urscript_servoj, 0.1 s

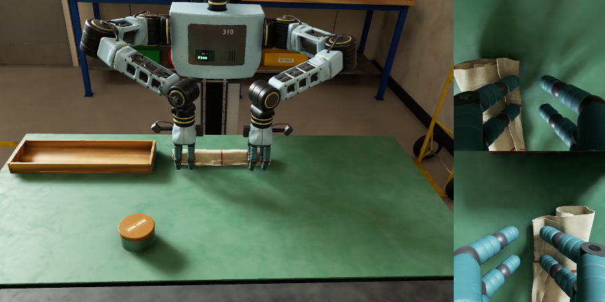R joints 103 28 -113 94 101 -72 -118, 486 -96 22, 0 0 -100, -100 1 0, 22, tips 19 -19 131, 19 19 131, -19 19 131, -19 -19 131. L joints 97 33 -105 95 -85 78 60, 490 118 23, 0 0 -100, 100 0 0, 21, tips 19 19 131, 19 -18 131, -19 -19 131, -19 19 131. Torso joints 654. Base. Camera 1448 -42 706, -83 6 -56, 4 100 4
servoj([1.8047, 0.4824, -1.9803, 1.6344, 1.7654, -1.2622, -2.0557]) # right
rq_move(206) # right
set_thumb([0.019, -0.019, 0.131]) # right
set_index([0.019, 0.019, 0.131]) # right
set_middle([-0.019, 0.019, 0.131]) # right
set_ring([-0.019, -0.019, 0.131]) # right
servoj([1.6903, 0.5795, -1.8328, 1.6522, -1.4887, 1.3635, 1.0480]) # left
rq_move(208) # left
set_thumb([0.019, 0.019, 0.131]) # left
set_index([0.019, -0.018, 0.131]) # left
set_middle([-0.019, -0.019, 0.131]) # left
set_ring([-0.019, 0.019, 0.131]) # left
set_torso([0.654])
set_base([0.000, 0.000, 0.0000])

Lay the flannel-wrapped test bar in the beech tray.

servoj([1.8014, 0.4761, -1.9776, 1.6172, 1.7685, -1.2654, -2.0659]) # right
rq_move(207) # right
set_ring([-0.019, -0.019, 0.132]) # right
servoj([1.6887, 0.5732, -1.8309, 1.6355, -1.4862, 1.3653, 1.0375]) # left
set_thumb([0.019, 0.018, 0.131]) # left
set_ring([-0.019, 0.019, 0.132]) # left
